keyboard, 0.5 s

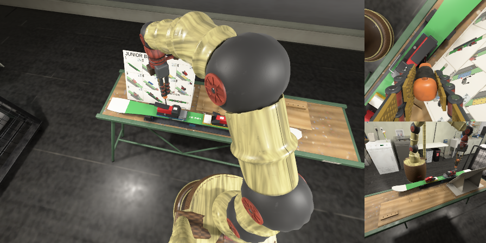R -91 614 495, 2 100 0, -51 1 86, 31. Base. Camera 867, 0 89 46, 100 0 0

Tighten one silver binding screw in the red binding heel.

> f5 e11 x9
